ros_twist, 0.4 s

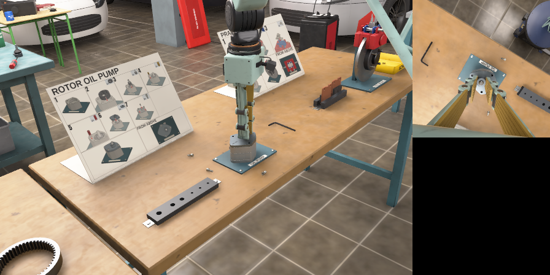R 778 -411 96, 0 0 -100, -40 92 0, 25. Base. Camera 60 378 644, 66 -58 -47, -68 -73 -6

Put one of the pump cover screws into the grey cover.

twist: {linear: {x: 0.000, y: 0.000, z: 0.002}, angular: {x: 0.00, y: 0.00, z: 0.00}}
gripper: {position: 0.038}
cmd_vel: {linear: {x: 0.000, y: 0.000}, angular: {z: 0.000}}
